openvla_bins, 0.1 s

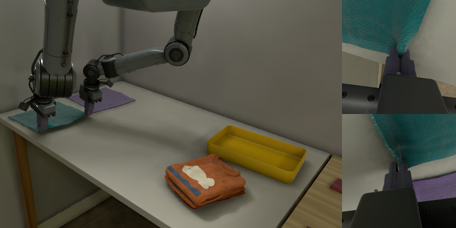R -364 -10 1412, -23 82 52, -74 -50 46, 3. L -505 50 1252, -24 82 52, 74 50 -45, 5. Base. Camera 612, 6 -91 -40

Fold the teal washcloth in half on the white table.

136 130 122 129 128 129 0 136 130 122 129 128 129 18 128 128 128
